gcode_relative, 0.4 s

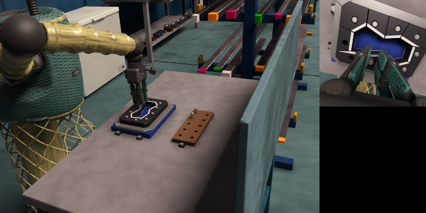R 559 -105 89, 2 0 -100, -15 -99 0, 19. Base. Camera 1035 -1237 687, -29 84 -47, 95 29 -8

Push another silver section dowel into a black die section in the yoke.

G91 G1 X-0.1 Y0.4 Z0.7 A0.0 B0.0 C0.0 S2.2
